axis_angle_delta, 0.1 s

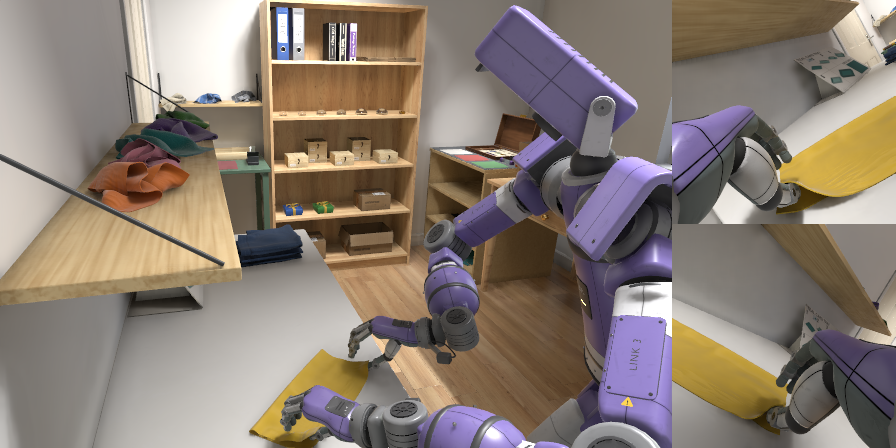R 456 -40 837, 58 -2 -82, 80 -21 57, 27, tips 15 26 125, 21 68 126, 4 68 125, -13 67 122. L 543 170 837, 50 -29 -82, -77 29 -57, 26, tips 15 -26 124, 21 -67 125, 4 -67 125, -12 -68 122. Base. Camera 426 844 1460, 10 -94 -33, -99 -11 2

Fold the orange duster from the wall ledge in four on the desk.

right position: -0.3 0.1 0.0; rotation: -0.09 1.00 0.01 0.1; gripper: 2.7; thumb: 0.0 0.0 0.0; index: 0.0 0.0 0.0; middle: 0.0 0.0 0.0; ring: 0.0 0.0 0.0
left position: -0.3 0.1 0.1; gripper: 2.6; thumb: 0.0 0.0 0.0; index: 0.0 0.0 0.0; middle: 0.0 0.0 0.0; ring: 0.0 0.0 -0.1
base: 0.0 0.0 0.0
